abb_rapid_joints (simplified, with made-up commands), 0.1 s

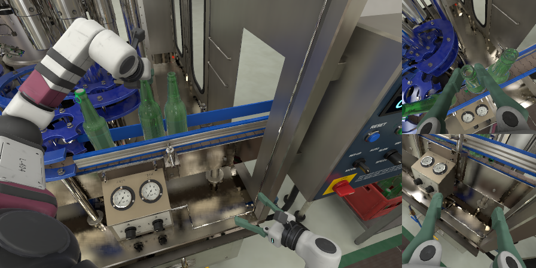R joints 18 -6 49 -101 58 -108, 475 60 980, 31 91 -29, 95 -32 0, 100. L joints 34 71 97 -138 87 39, 536 461 1286, 66 39 -65, 50 -86 0, 24. Torso joints 933. Head 29 43. Camera 125 42 1591, 64 35 -68, 48 -88 0
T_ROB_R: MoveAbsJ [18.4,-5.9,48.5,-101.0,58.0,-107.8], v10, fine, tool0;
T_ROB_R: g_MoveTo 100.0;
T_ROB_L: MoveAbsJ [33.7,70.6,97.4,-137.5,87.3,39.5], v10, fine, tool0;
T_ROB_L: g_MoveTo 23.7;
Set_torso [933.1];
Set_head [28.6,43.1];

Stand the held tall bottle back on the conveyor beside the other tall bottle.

T_ROB_R: MoveAbsJ [18.0,-5.8,49.0,-100.9,58.3,-107.8], v20, fine, tool0;
T_ROB_L: MoveAbsJ [33.9,71.2,98.5,-137.1,88.0,40.2], v50, fine, tool0;
T_ROB_L: g_MoveTo 0.0;
Set_head [28.7,43.0];
